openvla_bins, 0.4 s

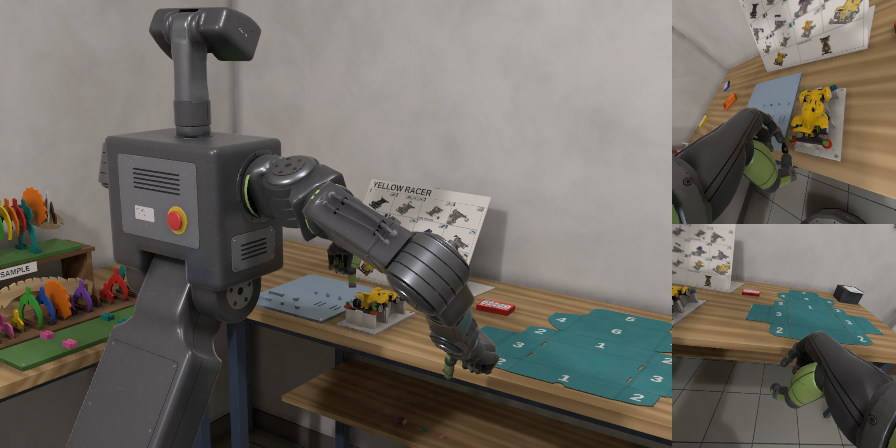R 236 279 1486, -18 72 67, 80 -29 53, 17, tips 15 24 124, 15 70 125, 7 44 74, -10 40 66, -21 39 60. L 36 145 1797, 0 97 23, 3 23 -97, 10, tips 18 -29 107, 18 -63 108, 6 -45 65, -10 -42 58, -21 -42 52. Base. Camera 664, 0 -97 -23

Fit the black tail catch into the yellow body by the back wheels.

129 128 131 127 128 128 46 128 128 128 128 128 128 128 128 128 128 128 128 128 128 128 129 129 132 127 128 128 0 128 128 128 128 128 128 128 128 128 128 128 128 128 128 128 124 126 127
